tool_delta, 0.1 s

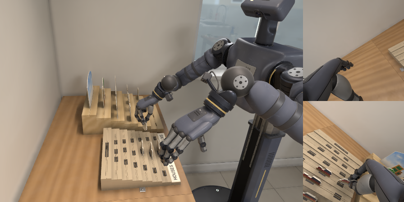R -5 587 953, -3 100 -1, -99 -3 -16, 0, tips 13 39 125, 23 49 125, 6 54 125, -10 42 56, -22 42 51. L 106 386 485, 0 100 0, 95 0 31, 96, tips 15 12 123, 21 -106 124, 4 -106 125, -13 -107 122, -28 -104 102. Base. Camera 1549, 2 45 89, 100 -6 0

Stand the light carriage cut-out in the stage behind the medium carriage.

R545525502499500500500t505520493i499495498m500493497r500500500l500500500 L500500500 B500500500
